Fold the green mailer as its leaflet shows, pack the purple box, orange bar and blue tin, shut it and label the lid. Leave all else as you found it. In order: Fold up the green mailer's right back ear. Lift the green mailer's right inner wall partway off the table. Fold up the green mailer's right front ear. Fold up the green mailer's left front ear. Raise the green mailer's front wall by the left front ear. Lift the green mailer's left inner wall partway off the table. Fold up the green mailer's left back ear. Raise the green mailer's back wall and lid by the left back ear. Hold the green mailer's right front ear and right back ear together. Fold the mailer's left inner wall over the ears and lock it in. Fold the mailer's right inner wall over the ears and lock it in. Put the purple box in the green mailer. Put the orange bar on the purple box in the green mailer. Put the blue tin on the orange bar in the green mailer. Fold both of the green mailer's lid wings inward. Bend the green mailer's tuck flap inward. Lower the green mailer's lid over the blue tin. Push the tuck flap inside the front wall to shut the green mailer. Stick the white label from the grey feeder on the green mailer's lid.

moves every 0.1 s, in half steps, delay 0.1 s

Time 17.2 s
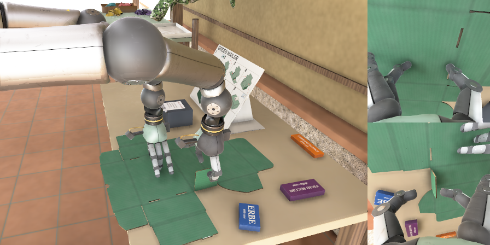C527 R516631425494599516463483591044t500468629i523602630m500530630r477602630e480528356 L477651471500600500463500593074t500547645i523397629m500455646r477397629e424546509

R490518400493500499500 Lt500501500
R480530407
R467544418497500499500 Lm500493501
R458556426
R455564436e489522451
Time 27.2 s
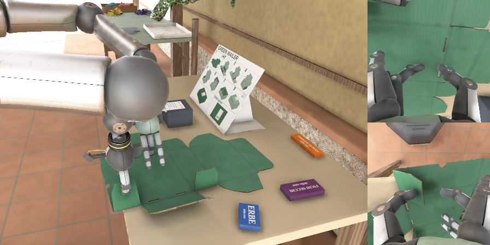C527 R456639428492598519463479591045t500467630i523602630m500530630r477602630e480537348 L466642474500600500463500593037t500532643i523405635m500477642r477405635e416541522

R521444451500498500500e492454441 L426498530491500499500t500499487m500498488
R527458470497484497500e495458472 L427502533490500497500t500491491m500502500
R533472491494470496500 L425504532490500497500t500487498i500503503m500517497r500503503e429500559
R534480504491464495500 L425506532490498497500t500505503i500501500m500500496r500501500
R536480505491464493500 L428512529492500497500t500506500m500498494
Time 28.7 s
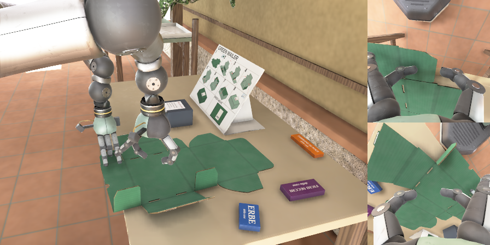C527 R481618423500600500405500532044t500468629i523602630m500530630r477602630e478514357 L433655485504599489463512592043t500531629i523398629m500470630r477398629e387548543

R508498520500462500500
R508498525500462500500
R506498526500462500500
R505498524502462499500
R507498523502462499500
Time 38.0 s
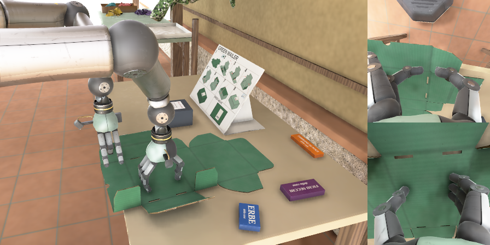C527 R483651443499600500407499462085t500447645i523550647m500551647r477551647e476534385 L438642470502600493463507593018t500520628i523399630m500485628r477399630e404543533

Ri500499501 Lt500495498i500501501m500507497r500501501
L502500499t500500501i500498498m500498501r500498498
Rm500496501 L503502501t500500501i500498498r500498498
hold
Ri500499500m500495500
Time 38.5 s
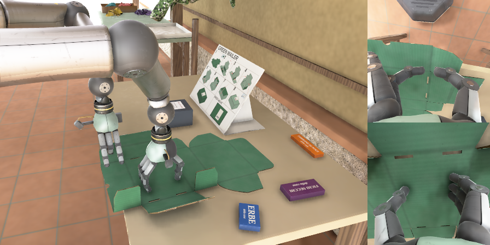C527 R484651443499600500407499462085t500448645i523550647m500551647r477551647e476534385 L438642470502600493463507593018t500519629i523399631m500483630r477399631e404543533

Li500497497r500497497
hold
L498496512497500499500t500503500m500497500
L492490533492500497500t500507500m500493500e454488536
Rm500495501 L487488548487500494500t500510500m500490500e428488550
Ri500500501r500494501 L485486555484500493500t500511501m500490500e415490551
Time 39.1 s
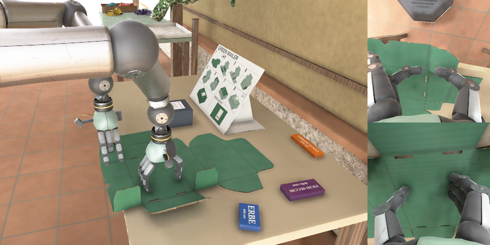C527 R483651443499600500407499462085t500448645i523550646m500551646r477551646e476534384 L437641473504600491463510592024t500521629i523399631m500480630r477399631e399542537

L487496548485500495500
L493514535490500496500
L496530521493500499500t500502500
L498538512496500500500
L500542504497500499500
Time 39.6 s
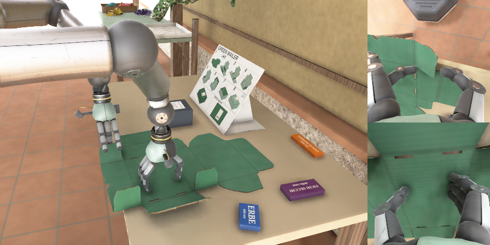C527 R483651443499600500407499462085t500448645i523550647m500551646r477551646e476534384 L434643484508598480464522591044t500532629i523399631m500470630r477399631e382543546

L501542502497500499500
L500532500497500499500
Ri500501501 L500516500
L504502490
Rt500503500 L513498469
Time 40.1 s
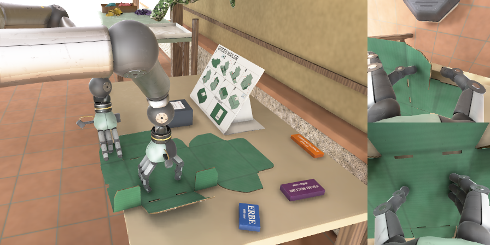C527 R483651443499600500407499462085t500448645i523550647m500551646r477551646e476534384 L434652485508597478464524590044t500532629i523399631m500470630r477399631e381548546

L517488457
Rr500493501 L518474458
R497528497501500497500m500494501 L517462461e533482487
L518458458e535478486
L519464456t500500499e541484479
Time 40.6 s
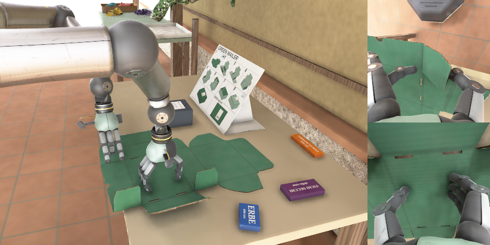C527 R484651443499600500407499462085t500448645i523550647m500551647r477551646e476534385 L438646474509597478464524590044t500532629i523399631m500470630r477399631e390546542

L520472449t500499499
L522486446
Rt500502501 L525496443
Ri500501500r500492501 L525514443503500501500
Rm500493501 L523532444505500502500
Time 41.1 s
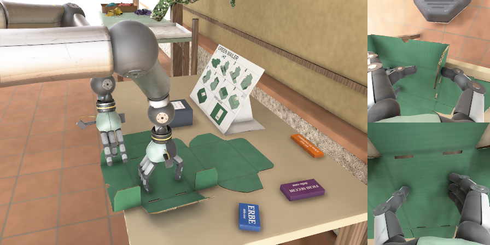C527 R484651443499600500407499462085t500448645i523550647m500551647r477551646e476534385 L443641462509597478464524590045t500532629i523399631m500470630r477399631e400545536

L518544452505500502500
L513550467
L506540483e515520479
L502520495t500499500
L499486509
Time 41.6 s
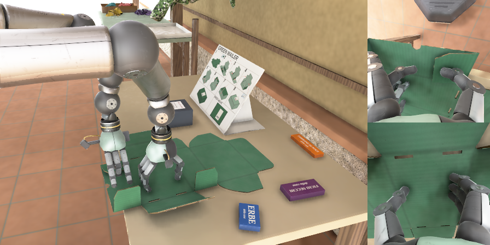C527 R484651443499600500407499462085t500448645i523550646m500551647r477551646e476534385 L447652451507598481463521591044t500532628i523399631m500470630r477399631e411552525

L491450525
L481438544503500501500t500496500i500498498m500503500r500498498
Ri500502501m500493501r500491502 L472452559505500502500t500493500m500507500
L471478557508500503500t500490500m500510500
L478500543511500506500t500499500i500498498m500502499r500498498
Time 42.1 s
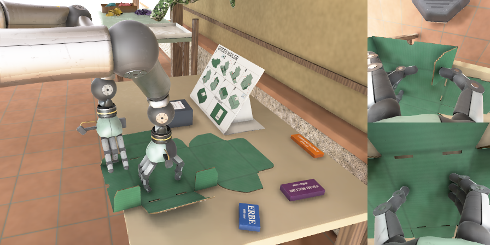C527 R484651443499600500407499462085t500448645i523550647m500551647r477551647e476534384 L442640461507598483463518591035t500527629i523400631m500474630r477400631e403544533

Ri500502500r500491501 L485512534513502506500t500494497i500500499m500510495r500500499
Rt500503501 L488514530513502506500t500502500i500497498m500502500r500497498
L490510523510500504500t500498501m500503502e509490494
Ri500503500 L496504510t500498502m500501503e507492495
Lt500496501
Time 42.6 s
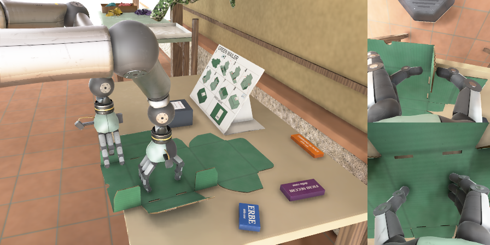C527 R484651443499600500407499462084t500448645i523550647m500550647r477551647e476534384 L439643469503600493463508593026t500524628i523401632m500480630r477401632e404543533

Rm500494500 Lt500494498i500499499m500509496r500499499
Lt500499500i500498498m500501500r500498498
Lt500497500m500502501
L499500503t500497501m500503502
Rt500503500m500496500 L499498503t500496500
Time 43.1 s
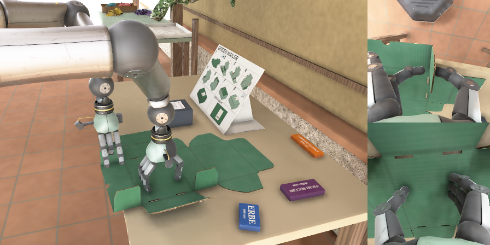C527 R484651443499600500407499462083t500448645i523550647m500549646r477551647e476534384 L438643470503600493463507593017t500519629i523400631m500485630r477400631e404543533

Rm500496501 Lt500495500m500505500
Rm500497501r500490501 Lt500495500m500505500
Lm500505500
Lt500496500m500505500
Rt500502501m500498501 Lt500496499m500505499
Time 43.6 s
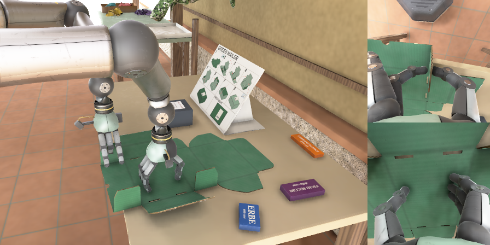C527 R484651443499600500407499462083t500448645i523551647m500549646r477551647e476534384 L438643470503600493463507593005t500514630i523400631m500491631r477400631e404542533

Lt500495499m500503500
Rm500499501 Lt500498498i500498498m500504498r500498498
Rr500489500 L507496501t500496497i500501501m500508495r500501501
L523488508t500495496i500505504m500510493r500505504
Rm500500501 L537482513i500507506r500507506
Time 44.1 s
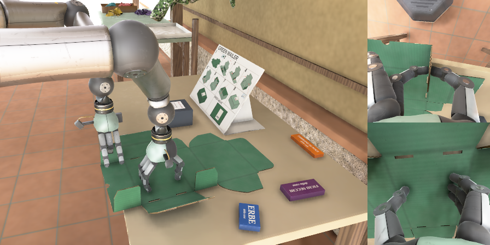C527 R484651443499600500407499462083t500448645i523551647m500549646r477550646e476534384 L439642470503600493463507593000t500511629i523401632m500495630r477401632e404542533

L547484516t500494496i500507506m500510494r500507506
Rm500500501r500493501 L550490517i500507505r500507505
R494528496t500501500 L550496519t500494497
Rm500501501r500494501 L550504519
Rr500495501 L550510519
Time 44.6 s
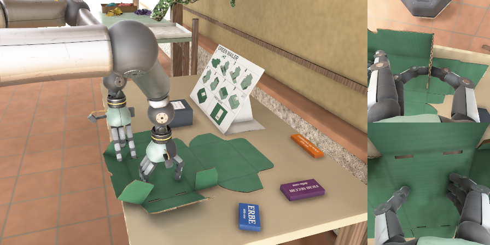C527 R484651443499600500407499463083t500448645i523551647m500549646r477548646e476534385 L449639474502600493463507593000t500511628i523412641m500495630r477412641e406540532

Rm500502501 L546516518
Rr500496501 L543522515
L540528514e519510482
Rm500503501r500497501 L535530512e517510483
L527526509
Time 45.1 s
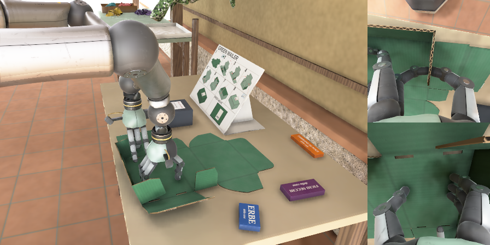C527 R484651443499600500407499463083t500448645i523551647m500549646r477548646e476534385 L460644479502600493463507593000t500511629i523414642m500495630r477414642e410542528

Rr500498501 L515514505
Rt500500501m500503501 L502498499
Rr500499502 L489482494
Rm500504501 L477472490
Ri500501500 L470472488
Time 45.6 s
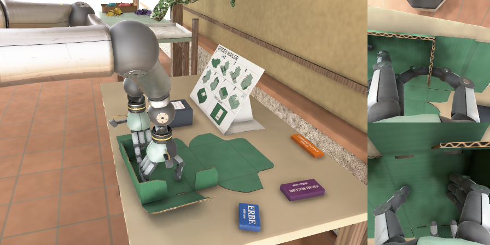C527 R484651443499600500407499463083t500449645i523551647m500549647r477548646e476534384 L462645479502600493463507593000t500511629i523414642m500495630r477414642e411542527

Rt500499500r500500501 L464476486
Rt500498500 L462480485
Ri500499500 L466484485501500502500t500497498i500498499m500506497r500498499
Rr500501501 L482490492t500499500i500499500m500501500r500499500
Rm500504500 Lt500501500m500499500
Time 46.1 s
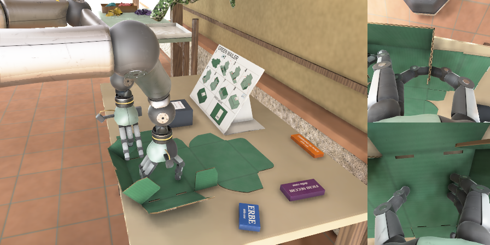C527 R484651443499600500407499463083t500449645i523552647m500550647r477549647e476534384 L453639476503600494463507593000t500511629i523414642m500495630r477414642e407540531

Rt500497500i500499500
Rm500505500r500502501 Lt500501499m500500499
Lt500501499i500499500m500499499r500499500
Ri500498500r500503501 Lt500504499i500498499m500496499r500498499
Lt500509500i500492495m500489499r500492495
Rt500496500r500504501 Lt500511501i500491494m500488500r500491494
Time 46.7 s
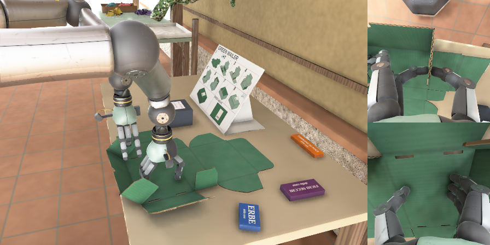C527 R484651443499600500407499463083t500449645i523552647m500550647r477549647e476534384 L452639476502600494463507593003t500513629i523414642m500492630r477414642e407540531

Rm500506500 Lt500512501i500488490m500487501r500488490
Lt500511500i500491493m500488500r500491493
Rr500505500 Lt500511500i500493494m500488500r500493494
Rt500495500 Li500493494m500492500r500493494
Ri500498500 Lt500504500i500496497r500496497
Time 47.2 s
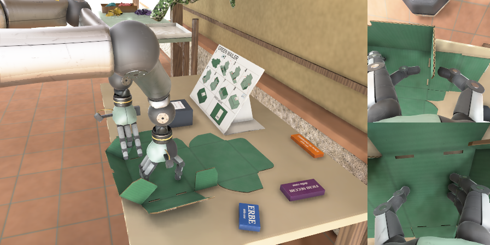C527 R484651443499600501407499463083t500449645i523551646m500550647r477549647e476534384 L452639476502600494463507593039t500529629i523402634m500473630r477402634e407540531

Rr500506501 Lt500501500i500496496r500496496
Li500497497r500497497
Rt500494500i500498501m500507501 L504486499
Ri500498501r500507501 L509450496e504468499
L514428507e499446503
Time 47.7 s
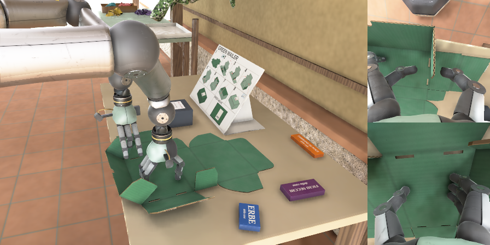C527 R484651443499600500407499463084t500448645i523551646m500550647r477549647e476534384 L453636476502600494463507593043t500532629i523398630m500470630r477398630e407537531

L510440537e483440516
Rt500495500m500506500r500507500 L503468568497500499500e462458528
Ri500497500 L499492584496500500500
Rr500508500 L497506594496500500500
L497512596497500499500
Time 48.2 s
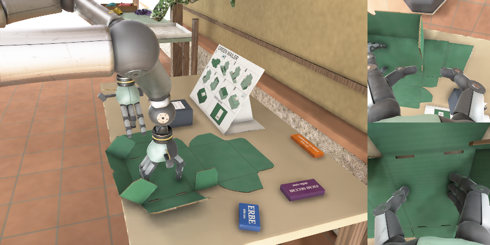C527 R484651443499600500407499463085t500447645i523551647m500550647r477549647e476533384 L454626491503600492463509593043t500532629i523398629m500470630r477398629e396528539

L495518590497500499500
L497530585497500499500
Rr500509500 L497546574497500499500
Rt500496500 L499568556
Rm500507500 L501580540
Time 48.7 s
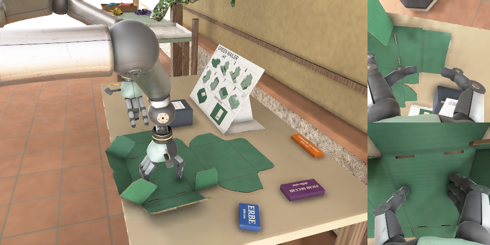C527 R484651443499600500407499463085t500447645i523551647m500550647r477549647e476533384 L453633512504599489463512592043t500532629i523398629m500470630r477398629e388532544

L501580525
L501574514
Rt500497500r500510500 L501558504
L501542497
L501520497
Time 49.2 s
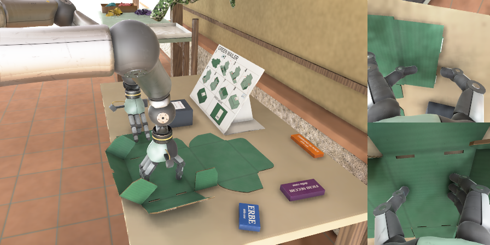C527 R484651443499600500407499463086t500447645i523551647m500551647r477550647e476533384 L454654519503599489463512592043t500532629i523398629m500470630r477398629e390543542

Rm500506500
hold
Rt500497499
Rr500511499 L501502493
Rt500498499 L502500482t500501502
Rt500498500i500497501 L504500477
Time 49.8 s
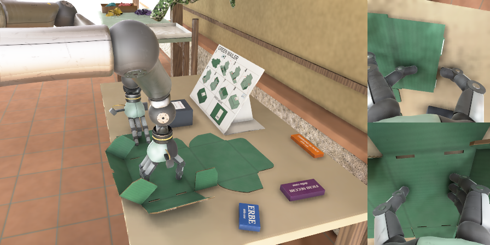C527 R484651443498600500407499463086t500447644i523551646m500551646r477553646e476534385 L454655519504599489463511592043t500531628i523398629m500470630r477398629e391544542

R491528495i500497501r500501500 L502500484
Rr500493501 L501496491
Rt500500501r500492501 L501488493
Rt500502501i500498501m500502501r500499501 L501480493t500498500
Rt500507501i500497501m500498501r500498501 L502472495
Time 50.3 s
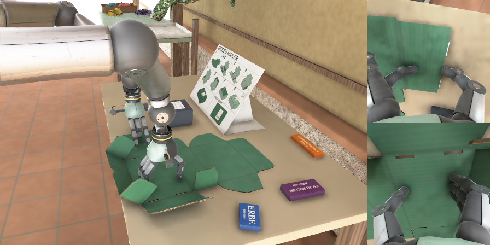C527 R484651443499600499407499463086t500446644i523550646m500550646r477557646e476534385 L454654517504599489463511592046t500534630i523398629m500470630r477398629e391543542

Rt500511501i500496501m500496501r500496501 L503468492t500496499
Rt500511501i500495501m500495501r500495501 L506468487
L506466483t500495498
L509464479
Rt500510501i500496501m500496501r500496501 L511464474497500499500t500494497e506482498
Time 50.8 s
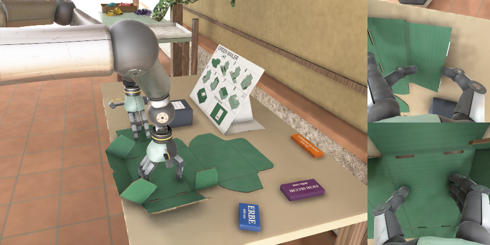C527 R484651443499600499407499462086t500447645i523550646m500550646r477557646e476533385 L455645515504599489463512592047t500535630i523398629m500470630r477398629e390539543

L512464470495500498500t500493497e504480499
Rt500509501 L510470472492500497500t500492497
hold
Rt500508501 L499504503496500500500t500494499
Rm500497501r500497501 L487530533490500497500
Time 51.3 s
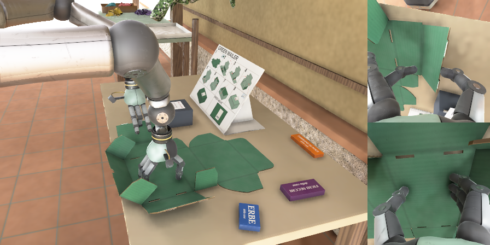C527 R484651443499600500407499462085t500447645i523550646m500550646r477557646e476534385 L456639511506599486463516592043t500531628i523398629m500470630r477398629e389536543

L481556549485500495500
L482574542487500494500t500500501
L491564521491500495500t500503501
L496536506t500504501
L503508497
